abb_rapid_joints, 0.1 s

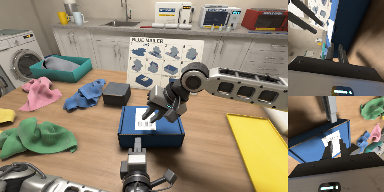R joints 82 36 -86 104 87 -58 68, 463 -17 931, 16 51 -84, -2 86 52, 22. L joints 45 19 -100 117 -37 -103 4, 404 21 866, 98 3 -21, -21 -1 -98, 15. Torso joints 383. Base. Camera 127 0 1271, 80 0 -59, 0 -100 0
T_ROB_R: MoveAbsJ [82.3,36.2,-86.1,103.9,87.0,-58.5,68.2], vmax, fine, tool0;
T_ROB_R: g_MoveTo 22.0;
T_ROB_L: MoveAbsJ [44.5,18.7,-100.4,116.6,-37.1,-103.4,3.7], vmax, fine, tool0;
T_ROB_L: g_MoveTo 15.0;
Set_torso [383.0];
Set_base [0.0,0.0,0.0];

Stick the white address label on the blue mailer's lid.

T_ROB_R: MoveAbsJ [83.9,42.1,-84.2,103.6,93.2,-61.0,61.3], vmax, fine, tool0;
T_ROB_R: g_MoveTo 44.0;
T_ROB_L: MoveAbsJ [39.3,25.8,-96.3,124.4,-42.0,-101.5,-1.1], vmax, fine, tool0;
T_ROB_L: g_MoveTo 41.0;
Set_base [-0.1,0.1,0.0];
